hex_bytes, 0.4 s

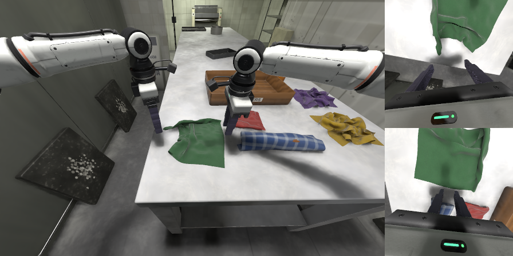R 137 353 356, 1 100 9, 0 -9 100, 34. L -142 335 378, 0 100 0, 35 0 -94, 100. Base. Head 0 45. Camera 430, 0 71 71, 100 0 0

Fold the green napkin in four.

78E56B7508AE803800BC5800800800800800800380800800800800800
